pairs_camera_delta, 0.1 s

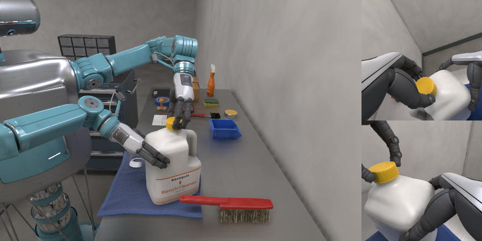R -74 92 614, 62 43 66, 51 42 -75, 96, tips 16 -17 121, 22 107 123, 5 106 126. L -20 0 596, -27 89 37, -35 -45 82, 40, tips 16 -19 124, 21 -73 125, 4 -74 125. Camera 1456, 3 -88 -47

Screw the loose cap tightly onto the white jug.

R: position x=+1 y=+1 z=+1 rotation rx=+0.0 ry=-0.2 rz=-0.1 grip=-3 thumb thumb_x=-3 thumb_y=+19 thumb_z=+4 index index_x=+0 index_y=-13 index_z=+3 middle middle_x=+1 middle_y=-13 middle_z=+1 | L: position x=+1 y=+2 z=+0 rotation rx=-0.4 ry=+13.6 rz=+7.4 grip=-15 thumb thumb_x=+1 thumb_y=-23 thumb_z=-5 index index_x=-1 index_y=+15 index_z=-3 middle middle_x=+0 middle_y=+9 middle_z=-2
